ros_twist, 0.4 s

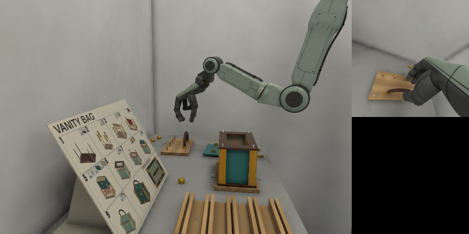R 616 4 147, -2 1 -100, 99 -13 -2, 32, tips 20 31 149, 31 81 150, 8 82 149, -13 48 80. Base. Camera 122 1089 373, 44 -88 -18, -89 -45 -1

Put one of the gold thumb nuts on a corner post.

twist: {linear: {x: 0.204, y: -0.050, z: -0.105}, angular: {x: 0.00, y: -0.01, z: -0.09}}
gripper: {position: 0.032}
thumb: {thumb_x: 0.000, thumb_y: 0.000, thumb_z: 0.000}
index: {index_x: 0.000, index_y: 0.000, index_z: 0.000}
middle: {middle_x: 0.000, middle_y: 0.000, middle_z: 0.000}
ring: {ring_x: 0.000, ring_y: 0.000, ring_z: 0.000}
cmd_vel: {linear: {x: 0.000, y: 0.000}, angular: {z: 0.000}}
